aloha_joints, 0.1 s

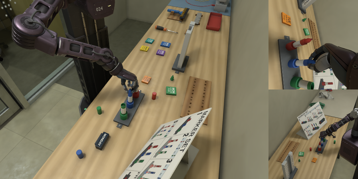R joints 82 55 -117 115 26 -33 32, 478 -145 124, 32 -18 -93, 52 85 2, 9, tips 12 27 104, 20 48 105, 5 48 105, -9 35 47, -18 35 42. Torso joints 730. Base. Camera 872 -503 695, -49 48 -73, 68 73 2
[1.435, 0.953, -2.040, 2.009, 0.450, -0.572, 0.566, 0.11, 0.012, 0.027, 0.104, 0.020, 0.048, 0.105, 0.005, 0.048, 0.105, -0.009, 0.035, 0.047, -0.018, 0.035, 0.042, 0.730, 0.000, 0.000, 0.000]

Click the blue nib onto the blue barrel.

[1.459, 0.959, -2.047, 2.023, 0.477, -0.580, 0.551, 0.00, 0.014, 0.039, 0.101, 0.019, 0.044, 0.103, 0.005, 0.044, 0.103, -0.009, 0.036, 0.047, -0.018, 0.035, 0.043, 0.730, 0.000, 0.000, 0.000]
